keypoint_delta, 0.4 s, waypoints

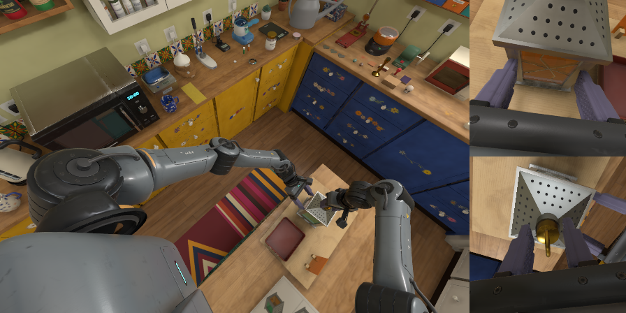R 393 756 127, 0 100 0, -97 0 26, 39. L 341 855 172, 60 60 -52, -66 0 -75, 74. Base. Camera 958, 0 90 43, 100 0 0

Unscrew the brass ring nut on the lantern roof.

R500500501453499498546500502 L500500500 B500500500
